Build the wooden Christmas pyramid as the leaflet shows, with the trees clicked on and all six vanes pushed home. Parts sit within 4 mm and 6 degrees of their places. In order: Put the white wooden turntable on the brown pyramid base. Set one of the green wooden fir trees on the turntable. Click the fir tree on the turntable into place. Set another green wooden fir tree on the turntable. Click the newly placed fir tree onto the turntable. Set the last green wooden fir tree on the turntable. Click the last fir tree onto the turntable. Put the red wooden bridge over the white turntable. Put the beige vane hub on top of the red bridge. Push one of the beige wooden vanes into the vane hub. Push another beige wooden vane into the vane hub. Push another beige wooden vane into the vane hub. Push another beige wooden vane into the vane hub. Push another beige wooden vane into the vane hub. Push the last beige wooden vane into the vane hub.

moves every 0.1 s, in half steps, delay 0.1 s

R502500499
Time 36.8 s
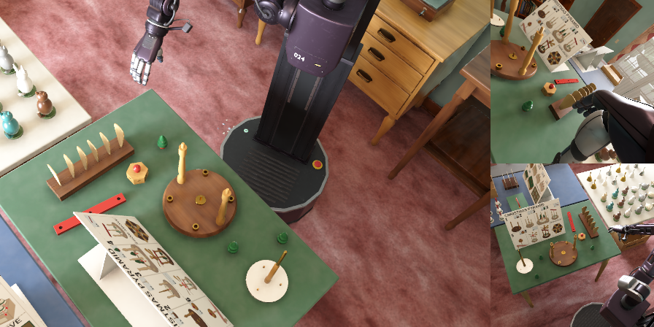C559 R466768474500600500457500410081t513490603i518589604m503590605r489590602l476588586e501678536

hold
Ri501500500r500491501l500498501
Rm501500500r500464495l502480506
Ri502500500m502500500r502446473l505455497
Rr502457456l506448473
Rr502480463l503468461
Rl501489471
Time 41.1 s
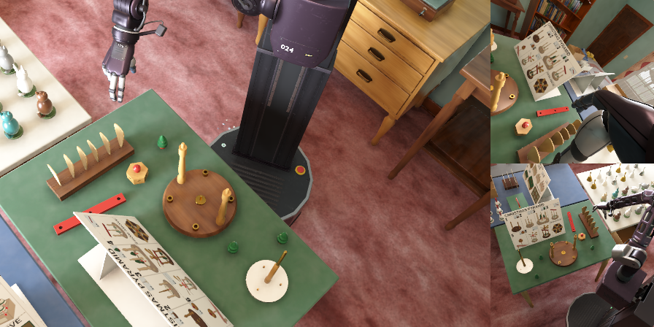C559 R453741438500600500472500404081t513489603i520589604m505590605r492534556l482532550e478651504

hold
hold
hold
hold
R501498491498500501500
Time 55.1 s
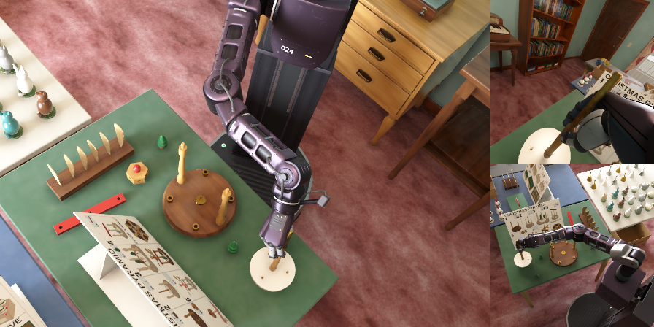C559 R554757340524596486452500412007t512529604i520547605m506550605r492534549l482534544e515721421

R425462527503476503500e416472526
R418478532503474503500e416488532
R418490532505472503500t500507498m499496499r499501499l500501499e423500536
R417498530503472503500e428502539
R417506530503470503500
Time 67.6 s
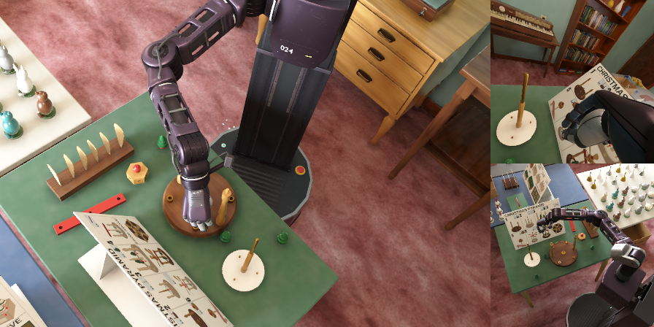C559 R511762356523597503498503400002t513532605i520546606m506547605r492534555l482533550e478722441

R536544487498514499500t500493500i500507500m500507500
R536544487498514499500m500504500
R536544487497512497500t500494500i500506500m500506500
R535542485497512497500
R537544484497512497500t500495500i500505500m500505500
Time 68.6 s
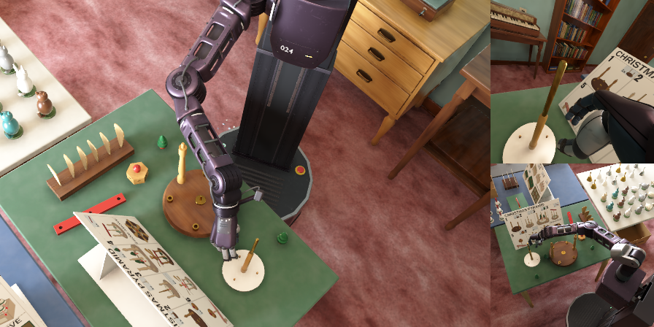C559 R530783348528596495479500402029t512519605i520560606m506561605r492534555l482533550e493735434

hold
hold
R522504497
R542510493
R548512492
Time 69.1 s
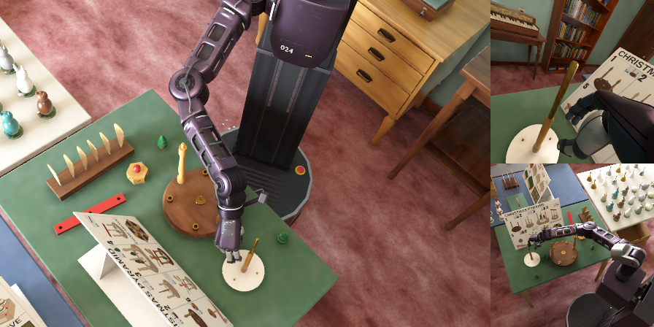C559 R533784347528596494479500402029t512518605i520560606m506561605r492534555l482533550e495735433

R537510493
R522506497
hold
hold
Rt500507500i500494500m500495500
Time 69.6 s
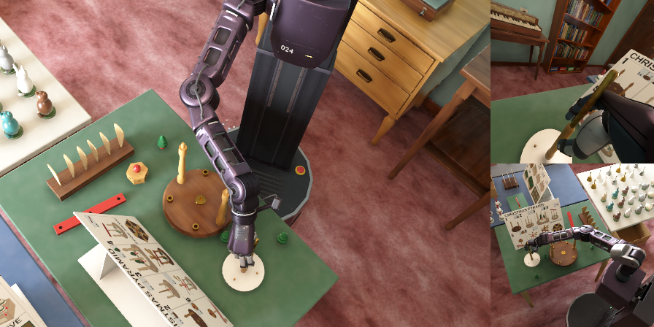C559 R540787345528596494479500402029t512518605i520560606m506561605r492534555l482533550e501736431

hold
Ri499493500m500495500
Rt500505500i499493500m500494500
Rt500505500i500494500m500495500
Rt500505500i500493500m500494500
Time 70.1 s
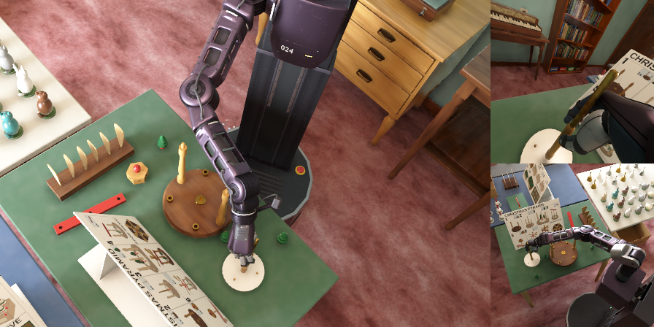C559 R540787345528596494479500402015t512525605i520552606m506555606r492534555l482533550e501736431

Rt500505500i500493500m500494500
Rt500500499i500493499m500499499
Rt501507498i499496498m499497498
Rt501513495i498496497m499495497r500500498l500500498
R502496501t502514496
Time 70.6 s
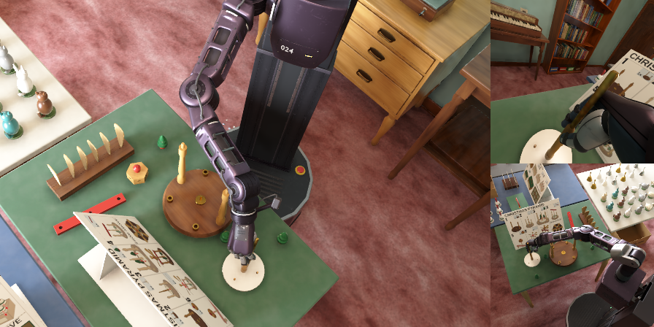C559 R540787345528596494479500402008t512527605i521545606m505550605r492534555l482533550e501736431

R502484501t502512496r500500498
R502470501i499495499m500494498r500500498l501500498
R502462501t501510497r500500498
R502462501i499494498r500500498l501500498
R502472501t501512496m500493497r500500498l500500498
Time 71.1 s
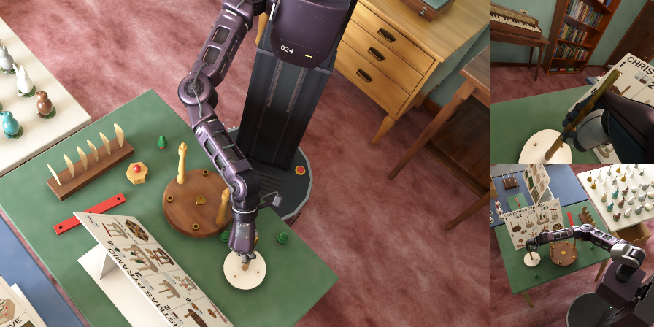C559 R540782345528596494479500402006t513530604i520547606m505550605r492534552l483533547e500735430

Rt501514495i499494497r500500498
Rt501515494i499493497m500492496r500500498l500500498
Rr500500498
Rt501515495i498494498r500501498l500501498
R502484501
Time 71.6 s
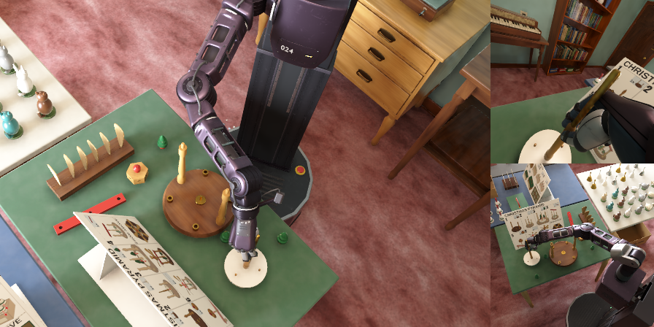C559 R540779345528596494479500402005t513530604i521545605m505550605r492534549l482533544e499733430

R502460501
R489436504502498499500e480462496
R468428506504494501500r500501499l500501499
R444436509508490500500
R426452512510488499500
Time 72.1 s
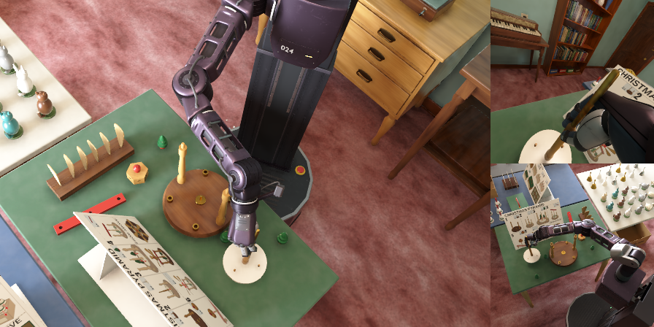C559 R537769346528596495480501402005t513530604i520546605m505550605r492535548l482534543e496727430

R414466514510488497500
R412472514512486498500
R413472516512486498500
R415470516512486498500
R414474520510484499500
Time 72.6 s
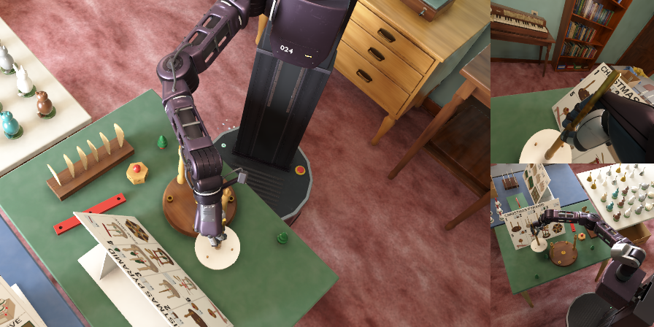C559 R517760349529595508491511401005t513530604i520546605m505550605r492536547l482535542e487721434

R415476528510480497500
R426480537506474498500
R439484548504470499500t500514495e468486526
R458490555500468500500e460486533
R477496561498468499500e455496539
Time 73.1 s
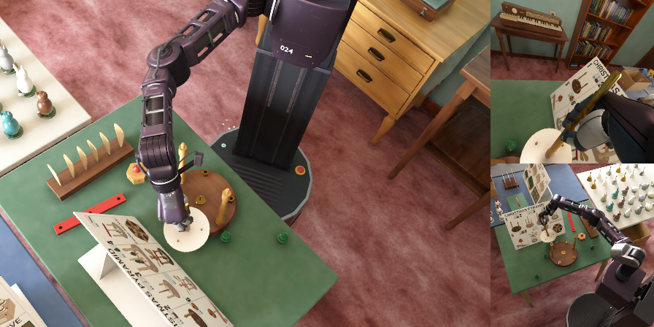C559 R496755357528594519511517402005t513530604i520546605m505550605r492536547l482535542e481718438

R499504563495468497500e457510545
R514510565493470496500
R524514564491470497500
R533516565491470497500
R537516566491470497500
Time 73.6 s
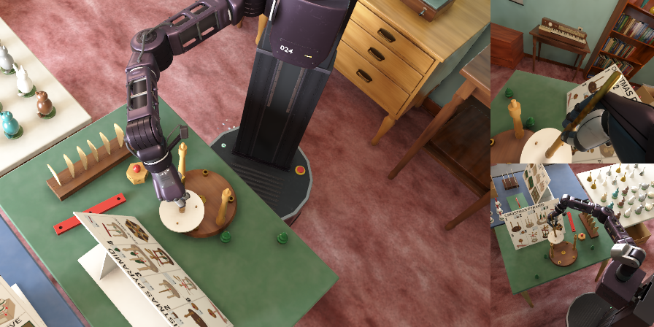C559 R495756373524595521537511408005t512530604i520545605m506550605r492536547l482535542e470720450

R539516565489470497500
R539518565489470497500
R539518565489470497500
R535522558491472497500
R529524546493480496500
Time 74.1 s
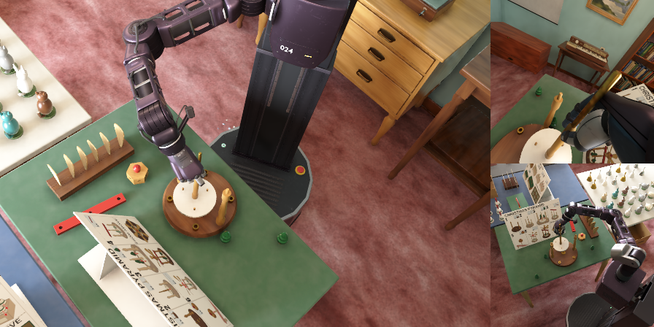C559 R504761389521596517560501420005t512530604i520545605m506550605r492536547l482535542e463726463

R519522528495488497500
R510512514
R503502503500498500500
R502498501
hold
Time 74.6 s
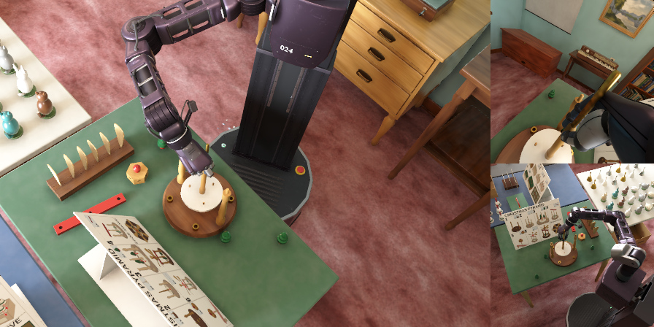C559 R507765395521597516568497427005t512530604i520545605m506550605r492536547l482535542e462728467

hold
R502504501500498500500
R502510501500496500500
R501518504500494500500
R501520504500494500500
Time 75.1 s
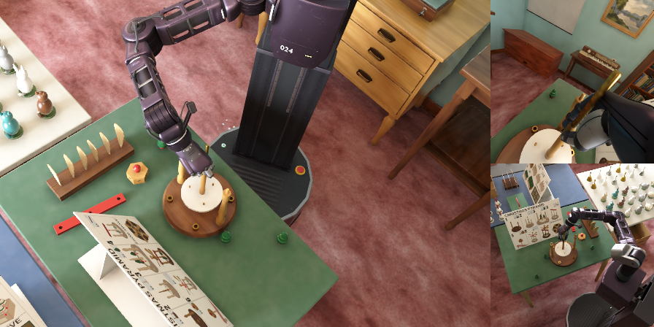C559 R507767395521597516569497428005t512530604i520545605m506550605r492536547l482535542e462729467

R502522506500494500500
R504522505500494500500
R503518503500494500500
R502514501500494500500e501500498
R502508501
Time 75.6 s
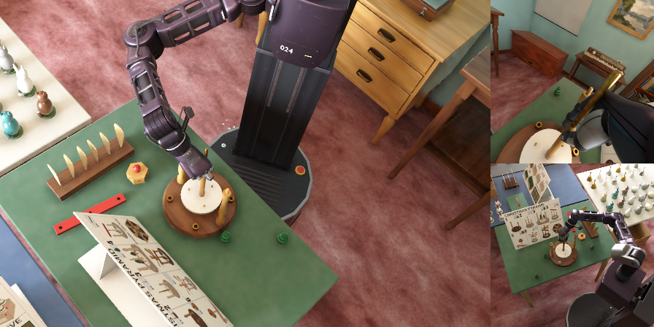C559 R507772396520596517573497432005t512530604i520545605m506550605r492536547l482535542e463731467

hold
hold
R501498502
hold
R501500502
R502502501
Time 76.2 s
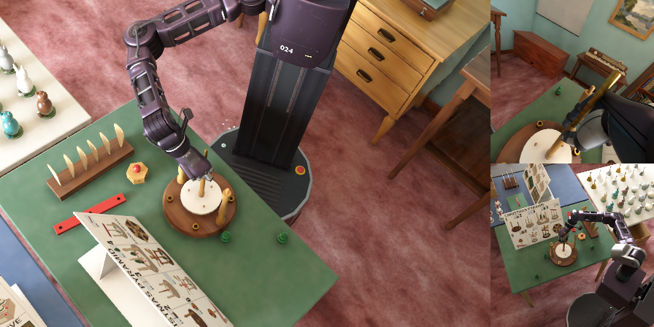C559 R507773396520596518574497433005t512530604i520545605m506550605r492536547l482535542e463731467

R502504501
R502504501
R502504501
R502504501
hold
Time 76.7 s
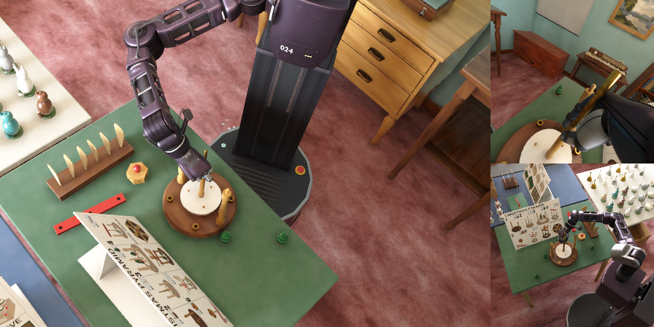C559 R507774397520596518574497433005t512530604i520545605m506550605r492536547l482535542e463731467

hold
hold
R504506499501500502500
R503512497
R503518497502500501500
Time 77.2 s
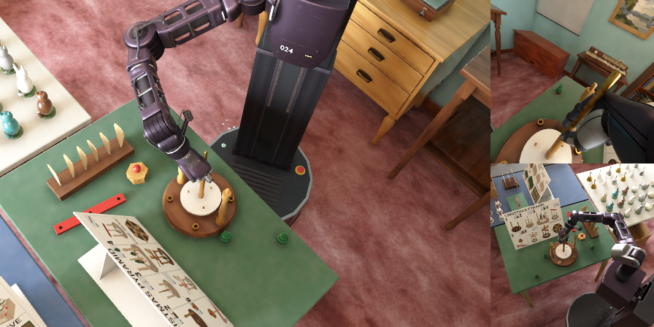C559 R507776396519596518574498433005t512530604i520545605m506550605r492536547l482535542e463732467

R503518497
R504514499
R504510501t500511496i499496498m499494497
R502504501t500504499i500499499m500498499
Rt500499500i500501500m500501500
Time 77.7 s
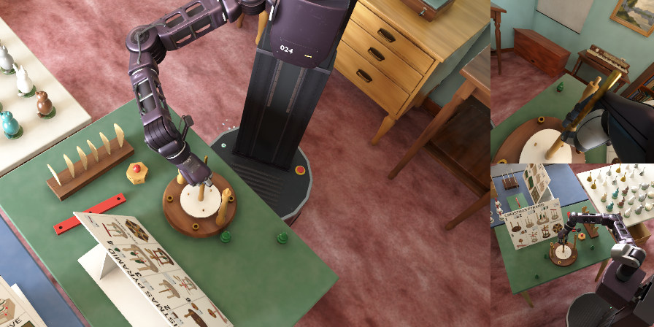C559 R507779396519596519574498433005t512530604i520545605m505550605r492536547l482535542e465734466

Rt500497500i500503500m501503500
Rt500495500i500505500m500505500
Rt500488500i500514500m500512500r500500501l501498502
Rt500490500i500515500m500509500r500498505l500498505
Rt500494500i500509500m500504500r500499504l500499503
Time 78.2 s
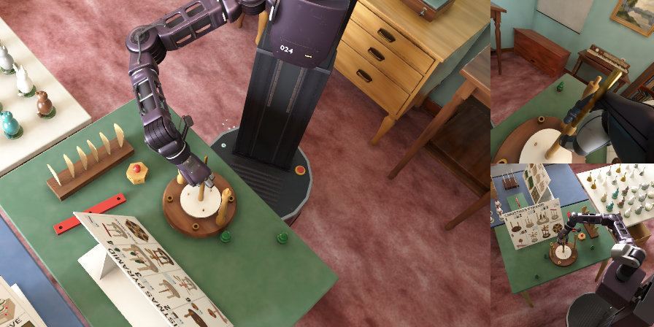C559 R507780396519596519574499433023t512521605i520555605m505560605r492536548l482534543e465734466

Rl500500505
Ri500499500r500500502
hold
hold
R481490479r500500502l500500501
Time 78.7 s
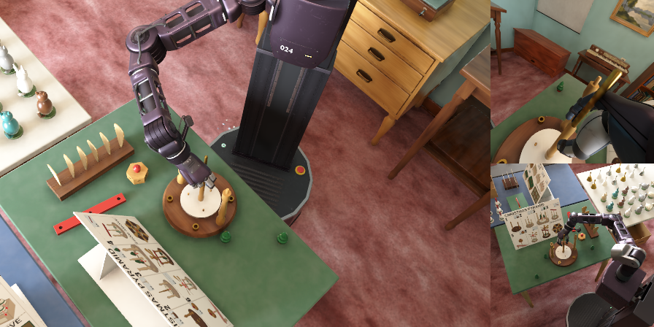C559 R507780396519596519574499433030t512518605i520561605m505561605r492534553l482533549e465734466

R459480454
R434472436500504500500
R424474444498508501500t500499500i500501500m500501500r500500501
R426490489496520501500
R433508541492532500500
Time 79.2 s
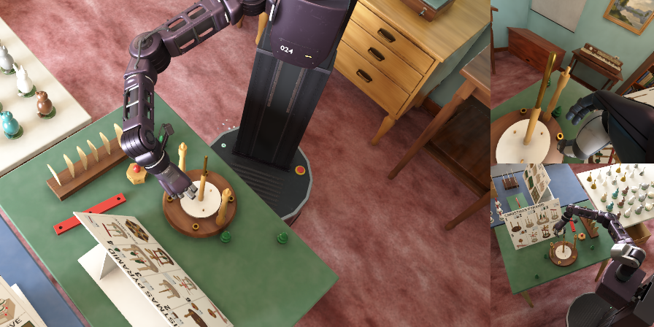C559 R493775384520596517571498430031t512518605i520561605m505561605r492534555l482533550e468732458

R447524585490540501500i500501500e443496628
R461530604489540499500t501499500i500501500m500501500e448486644
R473536609493540496500i500501500e461476640
R476538606494540494500t500498500i500502500m500502500
R475538602497538490500m500501500
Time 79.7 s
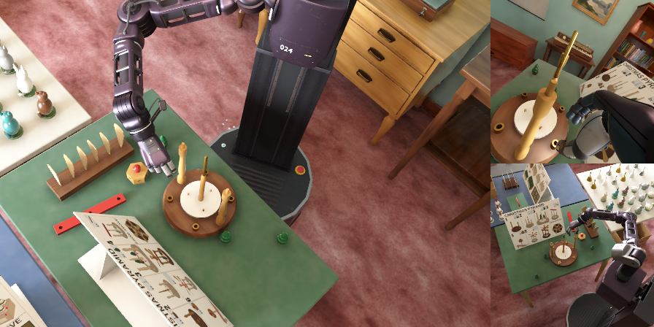C559 R482782406525597503544491410033t513517605i520562605m506563605r492534555l482533550e457729486

R476540597500538487500t500498500m500501500
R477540589504536484500m500501500
R479540580505534482500t500498500i500501500
R478540572508532479500t500499500m500501500
R480538563509530476500t500499500i500502500m500501500
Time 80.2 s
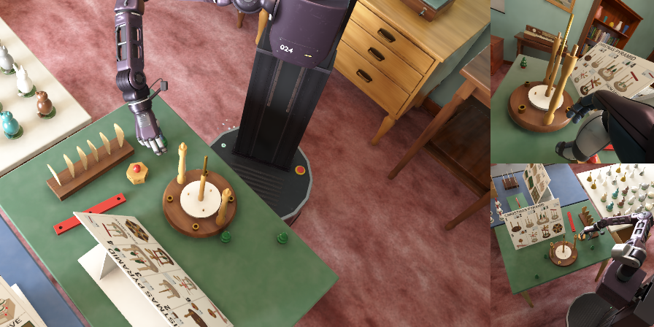C559 R476792428536593494512489401038t512514605i520564605m506564605r492534555l482533550e455719508

R484528545507522481500t500499500i500501500m500501500
R491518526505514488500
R496512516504508493500
R496510514504508493500
R496510514504508493500
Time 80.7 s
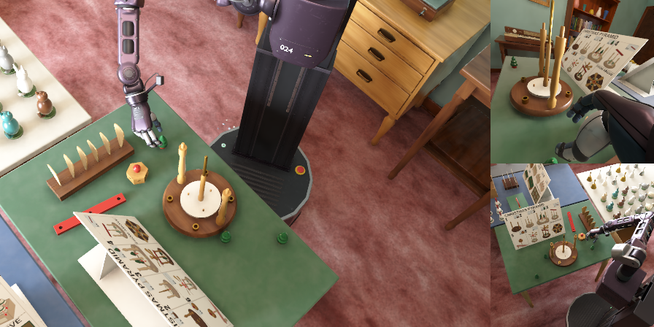C559 R473798438547588493496494400040t512513605i520565605m506565605r492534555l482533550e455716512

R498510515504508493500
R498510515502508493500t500499500i500501500m500501500e505512515
R495516525503512489500e511526528
R490526536506518486500e513530536
R486526536506518486500e511524530
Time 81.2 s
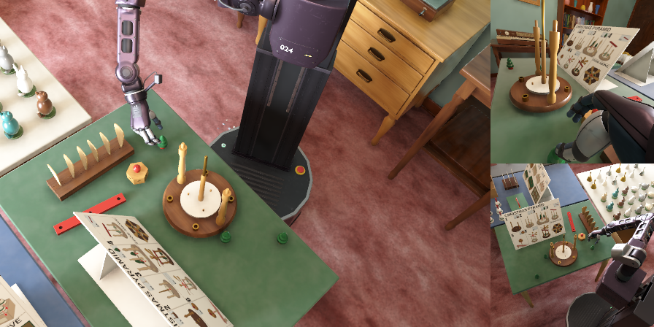C559 R472800442553585491488497401041t512513605i520566605m506566605r492534555l482533550e456718514

Re508516519
R499500502
hold
hold
hold
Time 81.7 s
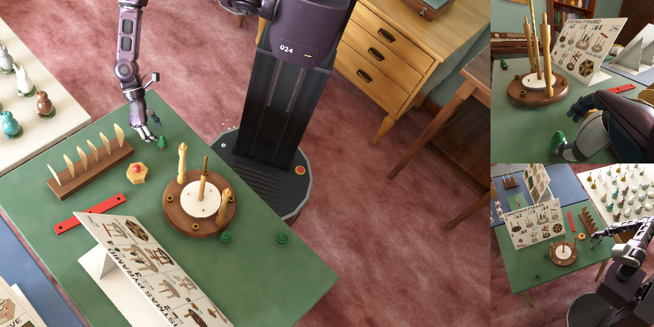C559 R470803445556582489482500402041t512512605i520566605m506566605r492534555l482533550e458721518

R502504499
R508520500
R514540498
R518552497e522568510
R518554497e526570509
R516548497e525560507
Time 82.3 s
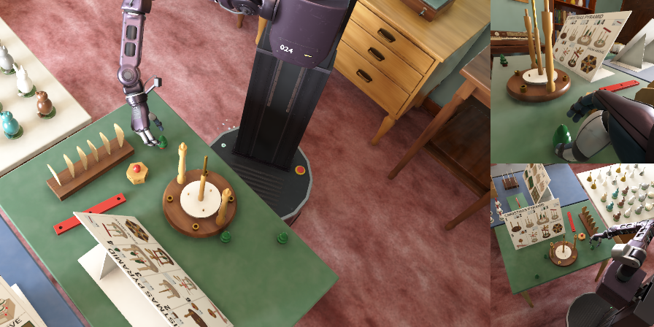C559 R472810445557582489482500402041t512512605i520566605m506566605r492534555l482533550e460729519

R513536496e520544502
R510520497e511524501
Re505510503
hold
Rt500505500i500495500m500495500
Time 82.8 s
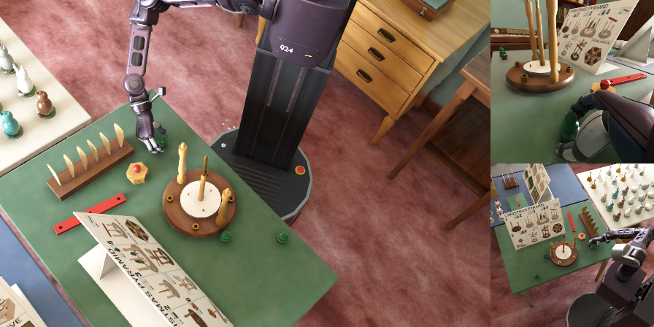C559 R475818445556582489482500402041t512512605i520566605m506566605r492534555l482533550e464739520

hold
Rt500505500i500495500m500495500
Rt500505500i500495500m500495500
Rt500504500i500495500m500495500
Rt500502500i500495500m500497500
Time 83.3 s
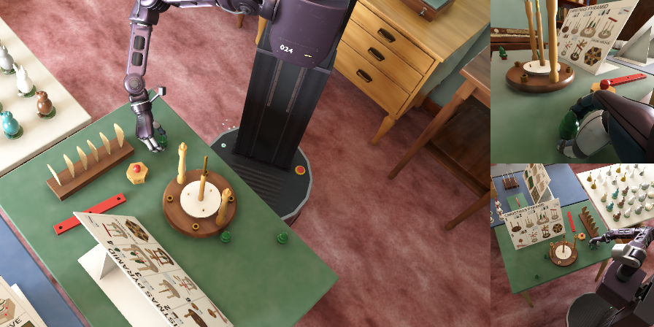C559 R475818445556582489482500402030t512518605i520560605m506561605r492534555l482533550e464739520

Rt500499500i500495500m500500499
Rt500505499i499499500m500498499
Rt501511498i499498499m500496499r500500499l501500499
Rt501512498m500495499r500500497l501500498
R500494500t501510498i500497499
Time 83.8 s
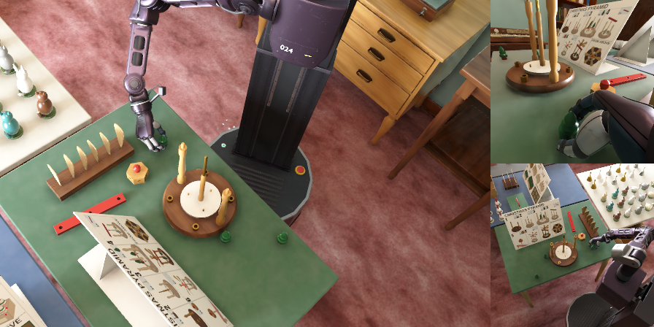C559 R475818445556582489482500402027t512518605i520557606m506559605r492534555l482533550e464739520

R500468500i499495499m499494498l500500498
R501438498r500500498l500500498e482448510
R500412485500496500500r500500498e478434505
R497400470498492501500t501510498r500500498l500500498e476432491
R493400450498488499500t501512498i500495499m500493499r500500498
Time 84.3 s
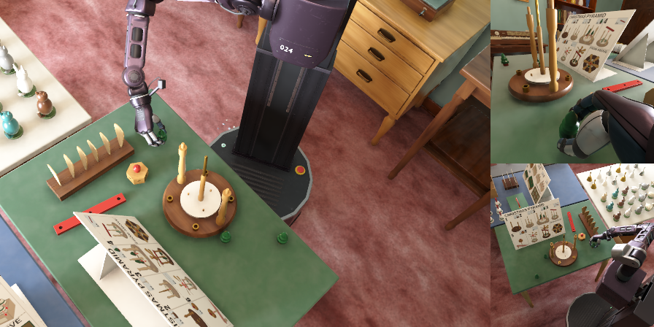C559 R474807444556582490482500402026t513519605i520557605m505559605r492534551l482533547e461730522

R490406434497484497500t501513497i500494499m500493498r499500498l500500498
R487412423495482497500r499501498
R485416419495482497500t500513497l500501498
R487418418496482499500r500501499
R491420415496480499500
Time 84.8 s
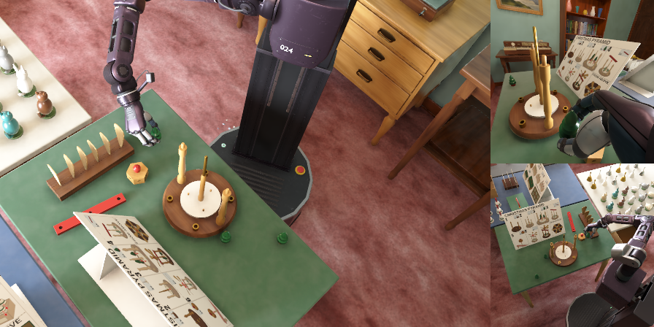C559 R471784428558581495496497400026t513519605i520557605m505559605r491535548l482534544e457724513

R497426409494478500500
R509438405496474499500r500501499l500501499e510546390
R535472410498470501500e516538382
R557510422499470502500
R571548447501474504500
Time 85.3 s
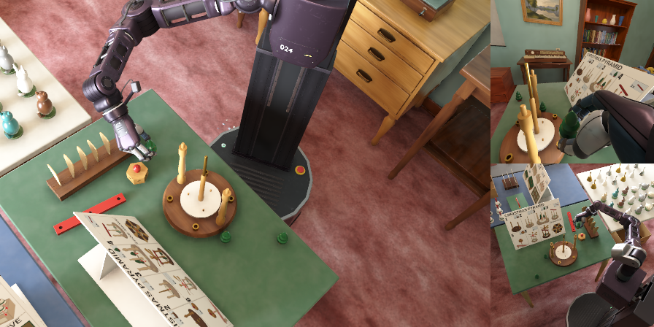C559 R472768406559580505517494402026t512520605i520557605m505559605r492536547l482535543e459736490

R577572470503480503500
R576586489504484505500
R574590494504486505500
R565588495503488503500
R555584496503490503500
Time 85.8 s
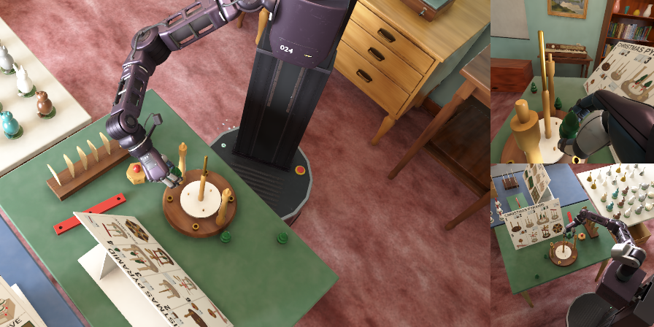C559 R490786398555582518535498406026t512520605i520557605m505559605r492536547l482535542e467747477

R533576498502494501500
R516564499
R504540501
hold
R501500502501500502500
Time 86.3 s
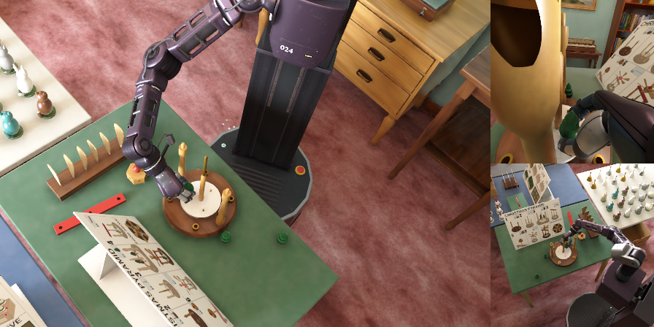C559 R498804398553582523539500408026t512520605i520557605m505559605r492536547l482535542e474755472

R502498501
hold
R504498501499500502500
R505498503497500505500
R505500503
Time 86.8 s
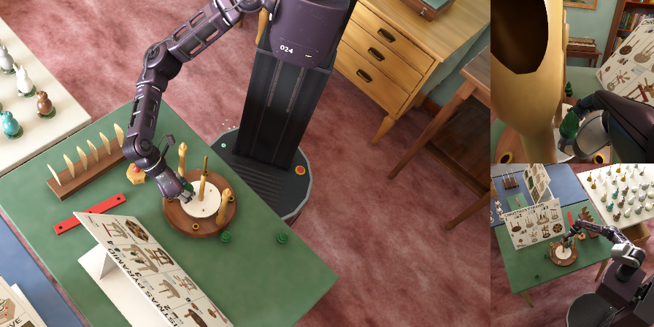C559 R498804398552582523539500408026t512520605i520557605m505559605r492536547l482535542e474755472

R502504501
R502508501
R502510501
R502510501
R502512499
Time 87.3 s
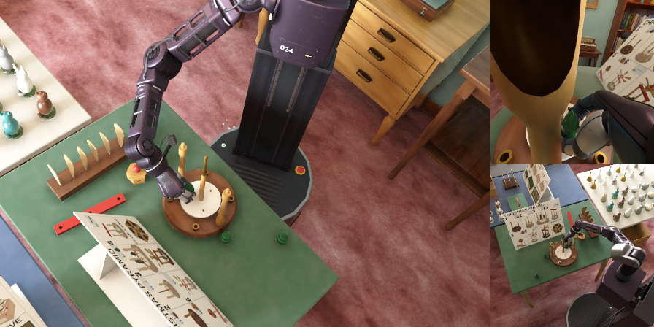C559 R498805398551583522539500408026t512520605i520557605m505559605r492536547l482535542e474755473

R502508499
R502504499
hold
hold
Rt502512497i499494498m500492497
Rt501509498i499496499m500494498
